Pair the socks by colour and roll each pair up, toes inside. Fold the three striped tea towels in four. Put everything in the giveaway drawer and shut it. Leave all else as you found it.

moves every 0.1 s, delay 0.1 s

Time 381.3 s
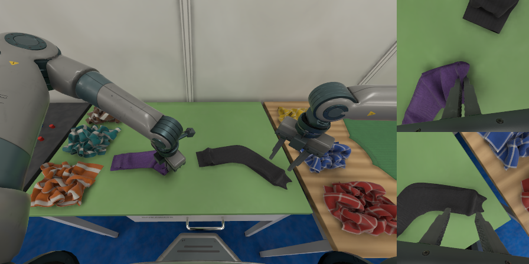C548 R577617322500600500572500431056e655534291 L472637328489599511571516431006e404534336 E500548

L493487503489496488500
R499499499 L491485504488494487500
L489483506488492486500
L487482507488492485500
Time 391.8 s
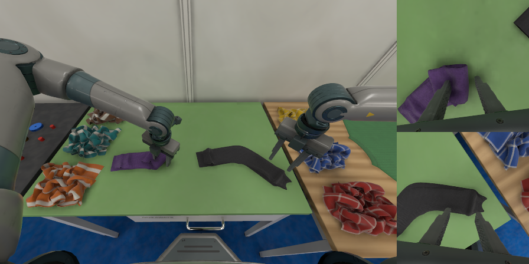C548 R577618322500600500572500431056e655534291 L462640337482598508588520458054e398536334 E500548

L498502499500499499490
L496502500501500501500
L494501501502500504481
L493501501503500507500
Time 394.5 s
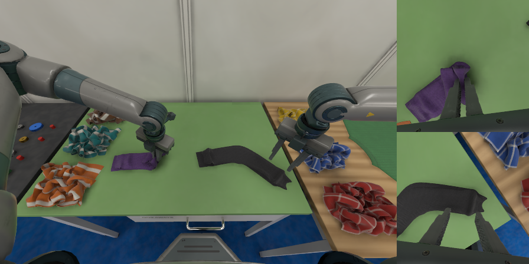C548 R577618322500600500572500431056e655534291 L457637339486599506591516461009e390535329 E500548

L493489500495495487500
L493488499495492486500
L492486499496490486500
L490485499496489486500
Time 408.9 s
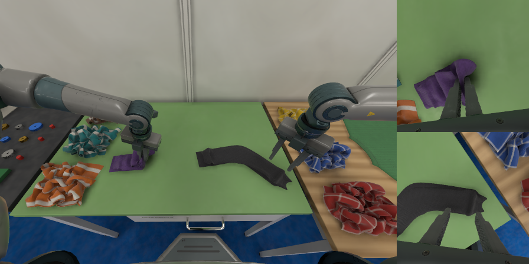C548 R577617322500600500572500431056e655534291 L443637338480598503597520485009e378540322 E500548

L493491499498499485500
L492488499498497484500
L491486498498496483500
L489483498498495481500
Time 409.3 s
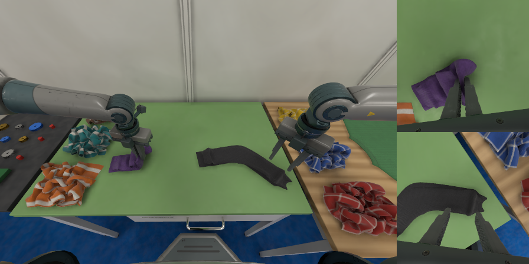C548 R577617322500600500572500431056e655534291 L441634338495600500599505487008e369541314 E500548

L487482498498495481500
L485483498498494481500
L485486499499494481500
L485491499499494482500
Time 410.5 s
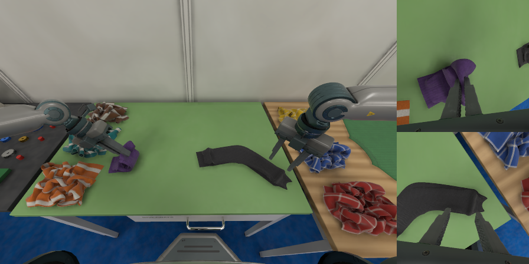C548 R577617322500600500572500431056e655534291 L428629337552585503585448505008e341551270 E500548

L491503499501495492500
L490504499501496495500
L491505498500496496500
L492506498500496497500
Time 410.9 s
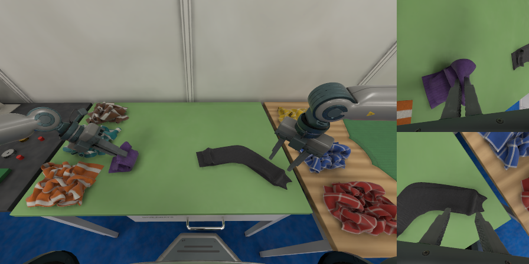C548 R577617322500600500572500431056e655534292 L425630337558581506581442508008e340553265 E500548

L493506498500496497500
L494507499500497497500
L495506499501497497500
L496504499
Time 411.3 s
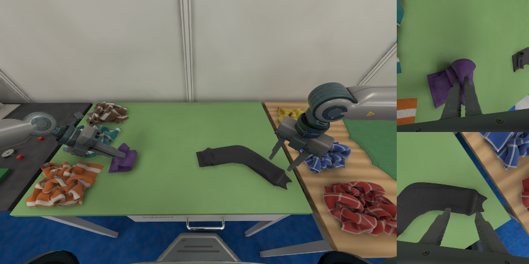C548 R577617322500600500572500431056e655534292 L423632337561579508578439511008e339554262 E500548

hold
hold
hold
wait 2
L499500499500500498500
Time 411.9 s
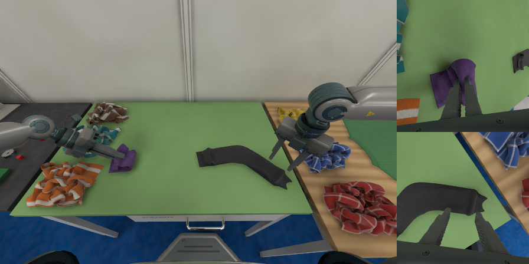C548 R577617322500600500572500431056e655534292 L422633336561579509578438512008e339554261 E500548

L497500499500499497500
L495500498500499496500
L494500498
L494500498500500496500
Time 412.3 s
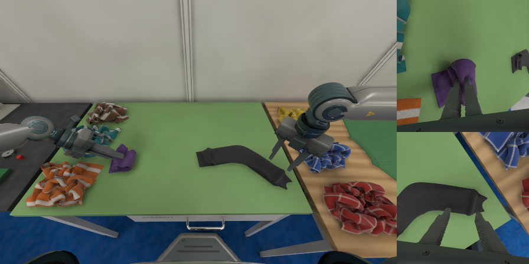C548 R577617322500600500572500431056e655534292 L421633336564576510575436512008e338554259 E500548

L494501498501500496500
hold
hold
L499499499
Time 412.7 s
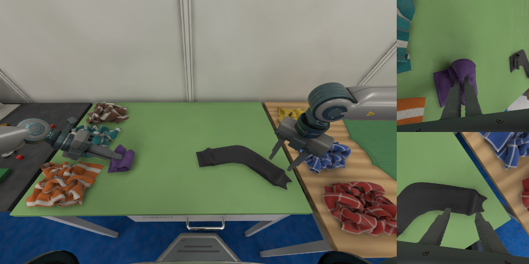C548 R577617322500600500572500431056e655534292 L419634336566574511573433512008e338555257 E500548

hold
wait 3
L503498500500500500510
L506496500500500500517
L507495500
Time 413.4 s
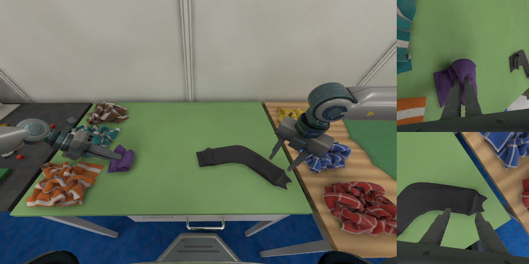C548 R577617322500600500572500431056e655534292 L419634336566574511573433512008e338555257 E500548

L506494500500500500509
L505494499
L503494499
L500494499500500502500
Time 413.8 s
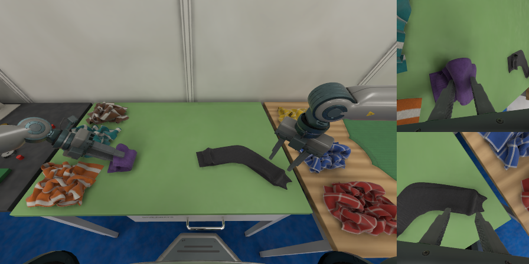C548 R577617322500600500572500431056e655534292 L421632336566574510573433512034e338554258 E500548

L496495498499500503500
L492495498499500504500
L488496497499500504500
L486495497500500504500
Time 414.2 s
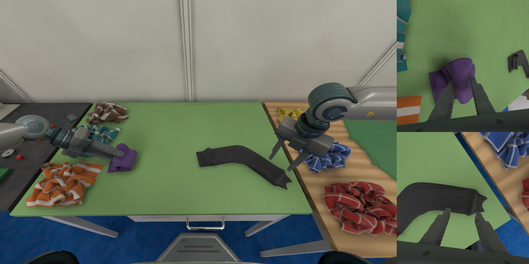C548 R577617322500600500572500431056e655534292 L420631336564576510575435512034e338554257 E500548

L486495497500500504500
L488494498500500504500
L490494498499500505507
L493494498498500509500
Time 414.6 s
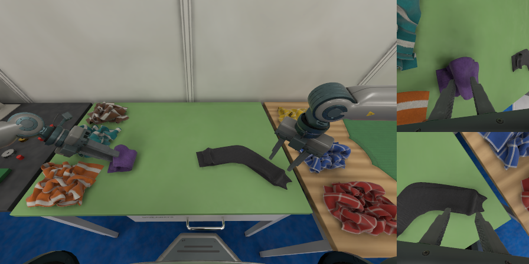C548 R577617322500600500572500431056e655534292 L416629335561579510578438513036e338553255 E500548

L496493498498500513507e502492512
L498492499498500517500
L499490500498500519508
L501489500497500520500
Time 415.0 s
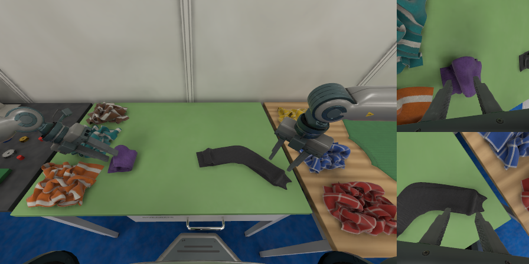C548 R577618322500600500572500431056e655534292 L414628335551585508584448514048e338552257 E500548

L502486500497500520507
Re500500500 L504484501497500520500e511485538
L506482501497500520507
L509481501498500521500
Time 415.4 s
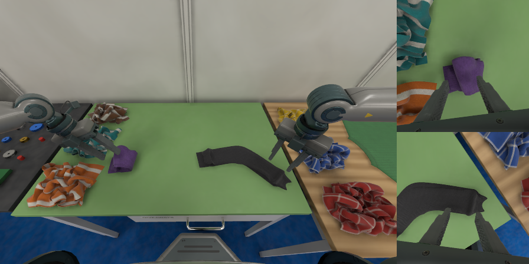C548 R577618322500600500572500431056e655534292 L415625335532595504594468515063e340549266 E500548

L510481501498500520500
L508486501498500514500
L505491500499500508500
hold
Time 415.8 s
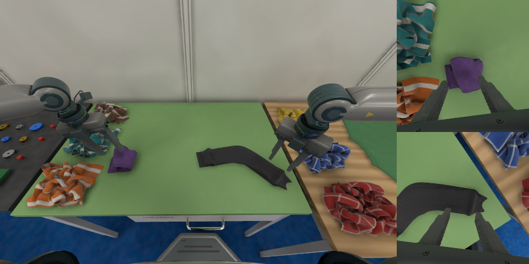C548 R577618322500600500572500431056e655534292 L417619335510599501598490516070e346543281 E500548

hold
hold
hold
R506507496501500501500
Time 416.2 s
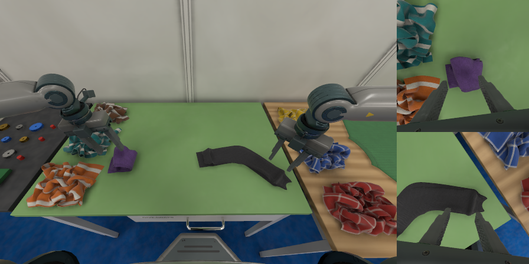C548 R577618322500600500572500431056e655534292 L418618335508600501598492516070e346542282 E500548

R511515492502500502500
R515521488
R517523487503501502500
R517524486503500502500 L500499499
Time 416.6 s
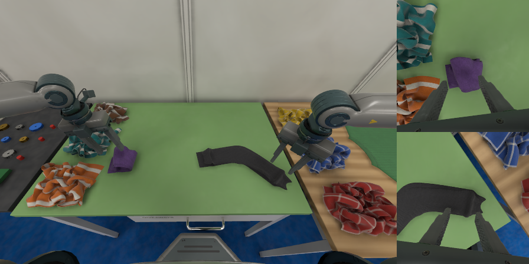C548 R581622320498600501572502431056e659538285 L418618335508600501598492515070e346542282 E500548

R517524487503500503500
R517524486
R517523487502500502500
R512516490
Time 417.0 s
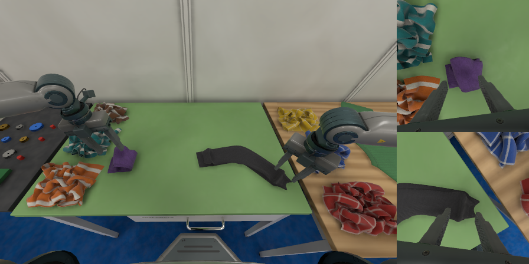C548 R586630316496600504572506431056e664545276 L418618335508600501598492515070e346542282 E500548

R507509494501500501500
hold
hold
hold
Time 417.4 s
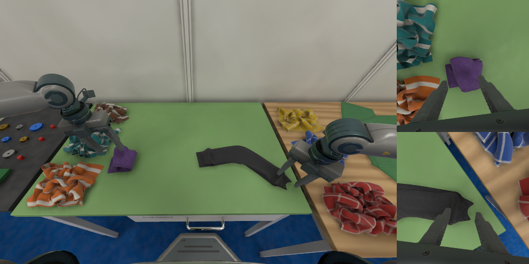C548 R588634314494600505572508431056e665547272 L418618336508600501598492515070e346542282 E500548

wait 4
R501499500
hold
hold
R500500499
hold
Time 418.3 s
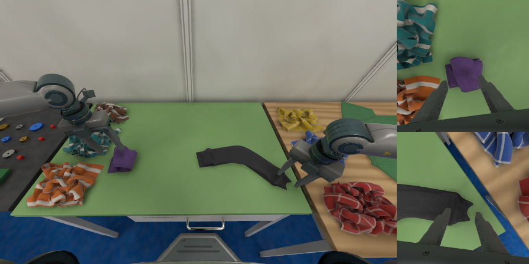C548 R589634315494600505572508431056e665547272 L418618336508600501598492515070e346542282 E500548

hold
R499503499
R499507499
R499510499
R499511499
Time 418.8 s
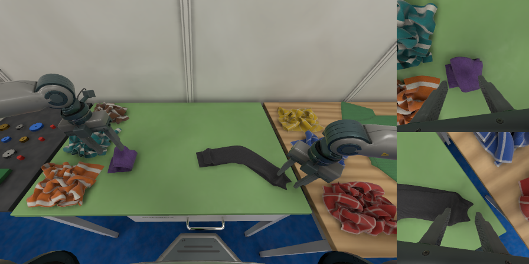C548 R588635314494600505572507431056e665547272 L418618336508600501598492515070e346542282 E500548

R499510499
R499509499
R500508499501500500500
R500507499
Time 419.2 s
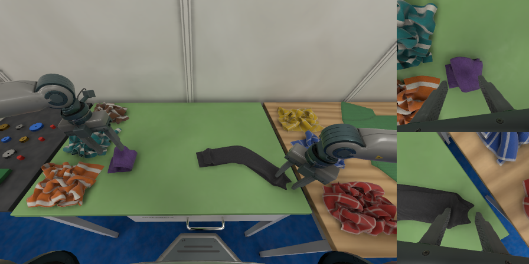C548 R588639315494600505572508431056e665548274 L418618336508600501598492515070e346542282 E500548

R500506499
R500505499
hold
hold
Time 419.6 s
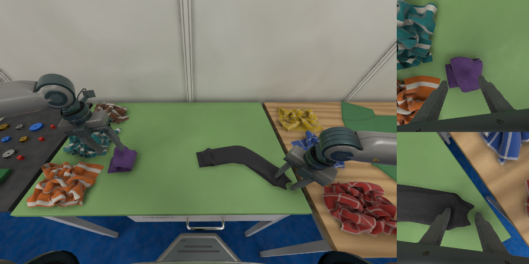C548 R588641314494600506572508431056e664549274 L418618336508600501598492515070e346542282 E500548

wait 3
R500500499
R500501499
hold
R500502499
R500502500500501500492
R499502501
R497501503501501501492
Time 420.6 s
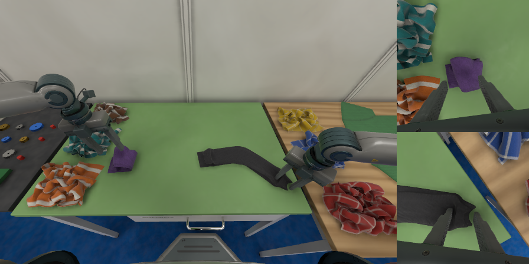C548 R588641315495600505571507430048e664549275 L418618336508600501598492515070e346543282 E500548

R496501504502500502500
R495501504502500503492
R495501504503500503500
R495500504503500503490
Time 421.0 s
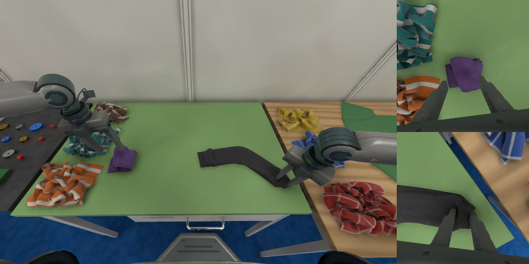C548 R587641316493599507571510430033e664549274 L418618336508600501598492515070e346543282 E500548

R495500505503500503500
R495500505502500502490
R496500504501500501490
R495500504501500500495
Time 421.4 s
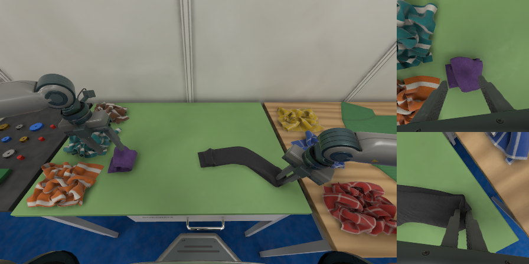C548 R585641317490599509571513431013e665550274 L418618336508600501598492515070e346542282 E500548

R495500504
R496500504500500500495
hold
hold
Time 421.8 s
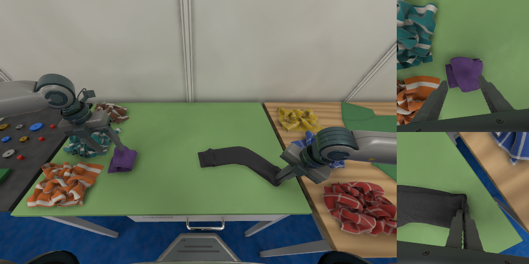C548 R584641318490599509571514431004e664549276 L418618336508600501598492515070e346542282 E500548

R499501501
hold
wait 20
R500498499499500498500
R501495499497500496500
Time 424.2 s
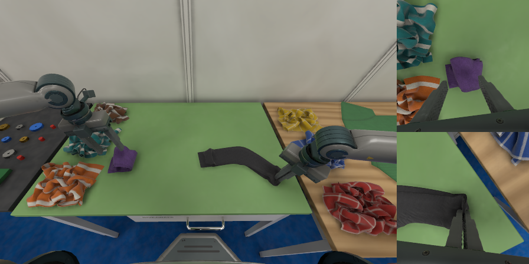C548 R584641319490599509571514431004e664549277 L418618336508600501598492515070e346542282 E500548

R500494499495500495500
R500493499495500494500
R499493499494500494500
R498493499494500494500
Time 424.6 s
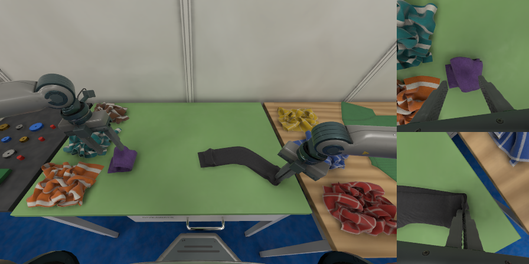C548 R584639318495600505571507430004e661547283 L418618336508600501598492515070e346542282 E500548

R498493499492500492500
R498492500490500490500
R498492501489500488500
R497491502488500488500
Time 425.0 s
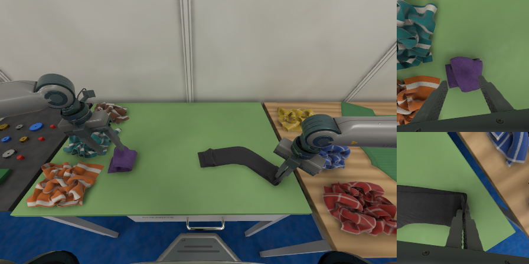C548 R583637319504600496571494430004e655544294 L418618336508600501598492515070e346542282 E500548

R496491503488499488500
R495491504488499488500
R495492504488500487500
R495494504488500487500
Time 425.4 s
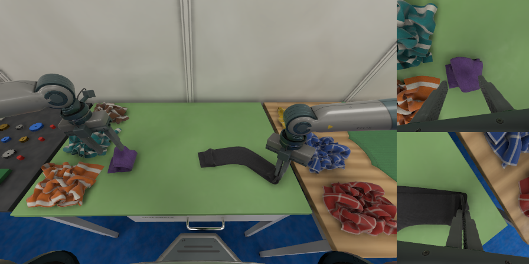C548 R582635320516597484570478432004e648542304 L418618335508600501598492515070e346542282 E500548

R495496504488500488500
R495498504489500489500e463496535
R494499505489500489500
R494500505490500489500
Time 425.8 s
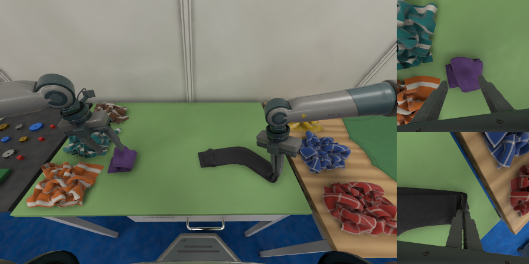C548 R581634321529592472566460436004e636540316 L418618335508600501598492515070e346542282 E500548

R493501506490500489500
R493502506490500489500
R494503506490500489500
R495503505490500489500
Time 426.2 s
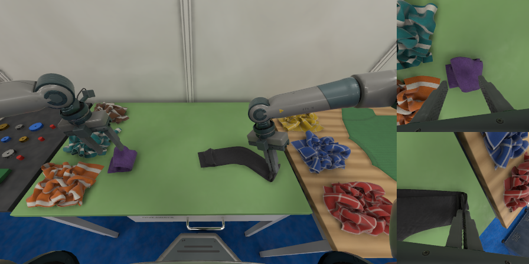C548 R578634323541582461559443442004e622541327 L418618335508600501598492515070e346542281 E500548

R495503504489500490500
R496503503490500490500
R496504503492499493500
R497505503496499495500
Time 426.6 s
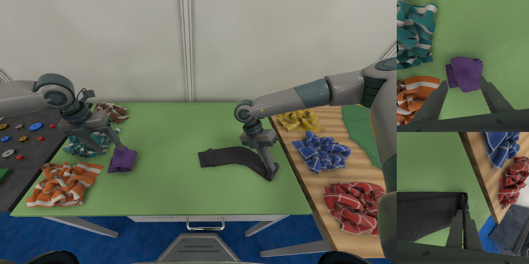C548 R577635325549573452552432449004e614544332 L418618335508600501598492515070e346542281 E500548

R497505503498500497500
R498505502
R499504500499500499500
hold
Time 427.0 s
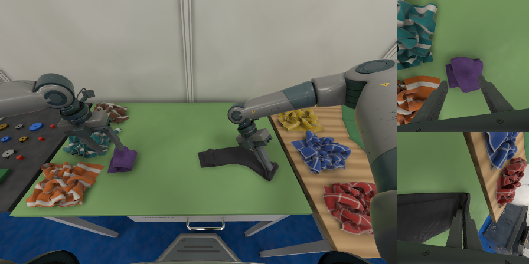C548 R576637326552569449549427452004e609547335 L418618335508600501598492515070e346542281 E500548

hold
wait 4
R501500500
hold
hold
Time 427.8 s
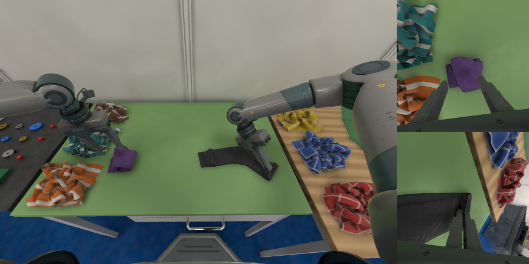C548 R576637326553568449549427452004e608547335 L418618335508600501598492515070e346542281 E500548

hold
R500500500
R499500501
R497499502
R497499503
hold
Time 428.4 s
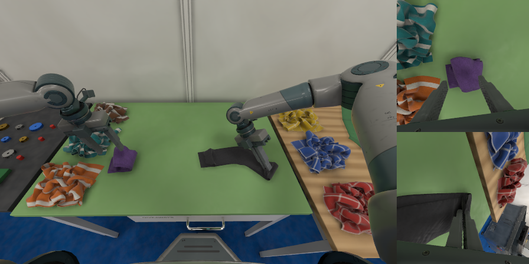C548 R575637327553568449549427452004e608547336 L418618335508600501598492515070e346542281 E500548

R499499501
hold
hold
hold
R503498497500500500510
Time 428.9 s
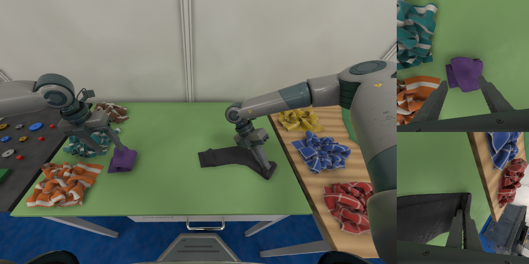C548 R574637328553568449549427452004e607547336 L418618335508600501598492515070e346542281 E500548

R504497495500500501516
R505496495
R504496496500500501509
R503495497
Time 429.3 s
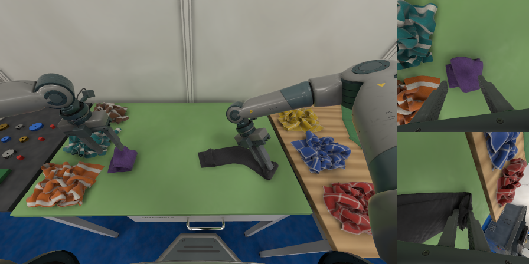C548 R575636327552568449549427453026e609547335 L418618335508600501598491515070e346542281 E500548

R502496498
R500495500501500501500
R497495502502500501500
R494495506503500502500
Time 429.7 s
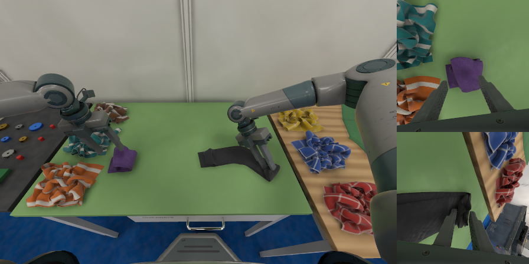C548 R575635326552569449550428452028e610545335 L418618335508600501598492515070e346542281 E500548

R491496508503500503500
R490496510503500503500
R489496510502500503500
R491495509503500503500
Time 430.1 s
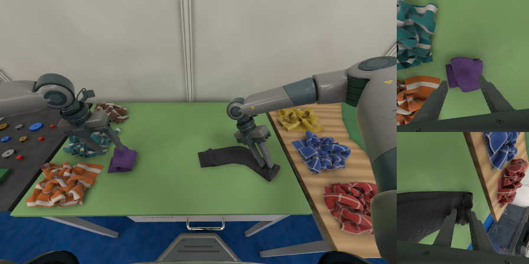C548 R572634329550572452552430450028e608544335 L418618335508600501598492515070e346542281 E500548

R493495507503500503504
R495494505507500507500e508489495
R497494503510500510504
R498492502513500514500
